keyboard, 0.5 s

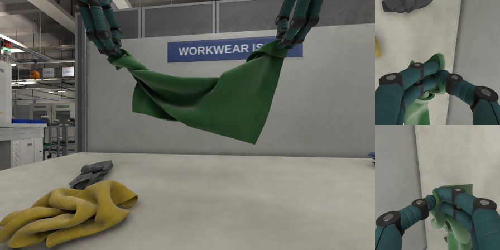R 221 -188 305, 6 77 64, -5 64 -76, 0, tips 0 -8 143, 12 7 144, -12 9 145. L -183 -186 338, 6 76 64, 7 -65 76, 0, tips 0 7 143, 12 -6 144, -12 -7 144. Base. Head 5 0. Camera 984, 0 0 100, 100 0 0

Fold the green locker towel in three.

B 5 -70 0.1
